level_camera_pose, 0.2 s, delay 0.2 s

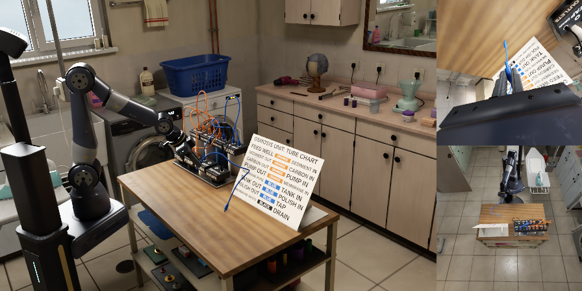R -125 677 1501, 51 84 15, -7 -13 99, 12. Base. Camera 935, -2 37 93, 100 6 0
R469669625551584515493487599012 B500500500

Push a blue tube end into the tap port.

R458657642569569520481491598000
